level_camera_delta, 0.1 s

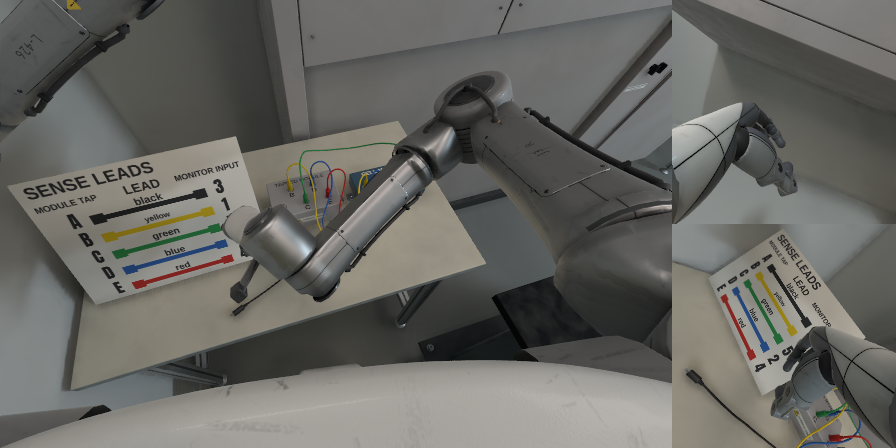R -163 543 280, 4 99 16, -76 -7 64, 13, tips 16 30 122, 18 72 124, 6 47 80, -11 43 71. L -323 147 545, -55 70 45, -8 49 -87, 13, tips 16 -30 122, 18 -71 124, 6 -47 80, -11 -44 71. Base. Head -7 58. Camera 696, 0 85 53, 100 0 0

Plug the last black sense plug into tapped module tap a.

R486514466480504517499t500500500i500500500m500500500r500500499 L500500500500500500501t500501500i500500500m500500500r500499500 B500500500 E500500
